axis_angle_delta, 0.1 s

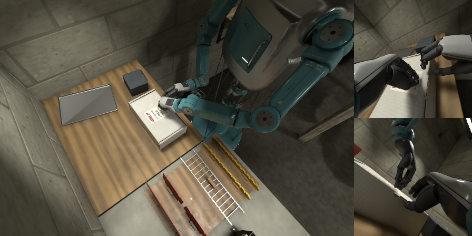R 474 -9 92, 80 13 -59, 59 6 81, 22, tips 15 28 124, 21 66 125, 4 65 125. L 499 43 100, -2 -25 -97, -79 60 -13, 0, tips 15 -43 123, 21 -55 125, 4 -50 124. Base. Camera 665 520 899, -22 -44 -87, -94 33 6

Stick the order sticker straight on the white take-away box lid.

right position: -1.2 -0.9 2.6; rotation: -0.46 -0.76 0.47 0.1; gripper: 4.1; thumb: 0.0 -1.1 0.0; index: 0.0 0.9 0.0; middle: 0.0 0.9 0.1
left position: 0.2 2.7 3.4; rotation: -0.43 -0.84 0.33 1.5; gripper: 2.6; thumb: -0.1 2.0 0.1; index: 0.0 -1.5 0.1; middle: 0.0 -1.5 0.1
base: 0.0 0.0 0.0
